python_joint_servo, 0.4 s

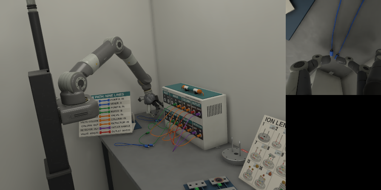R joints -32 60 -2 81 -25 41 -3, 646 292 50, 15 -11 -98, 81 58 6, 13, tips 0 -19 158, 30 125 157, 0 17 160, -30 125 157. Torso joints 960. Base. Camera -117 -1414 689, 36 90 -25, 91 -39 -11
arm.servo_j([-0.552, 1.050, -0.028, 1.417, -0.440, 0.711, -0.056])
arm.gripper.move(0.013)
arm.move_thumb(0.000, -0.019, 0.158)
arm.move_index(0.030, 0.125, 0.157)
arm.move_middle(0.000, 0.017, 0.160)
arm.move_ring(-0.030, 0.125, 0.157)
torso.move(0.960)
base.move(0.000, 0.000, 0.000)

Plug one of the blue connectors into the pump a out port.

arm.servo_j([-0.546, 1.054, -0.025, 1.424, -0.434, 0.688, -0.051])
arm.move_thumb(0.000, -0.020, 0.158)
